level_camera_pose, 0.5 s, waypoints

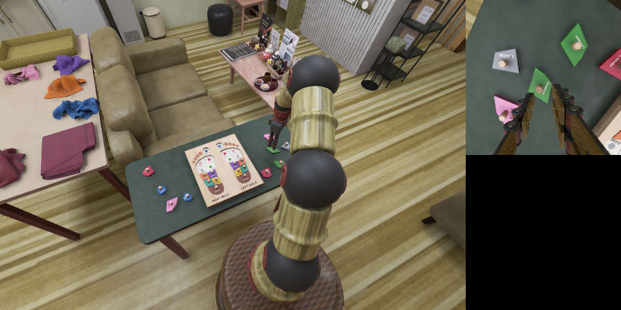R 217 888 682, 0 100 0, -53 0 -85, 28. Base. Camera 967, 0 83 56, 100 0 0
R554722420500600500447500415028 B500500500

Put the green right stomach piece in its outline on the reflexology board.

R556724422501600500443501418028
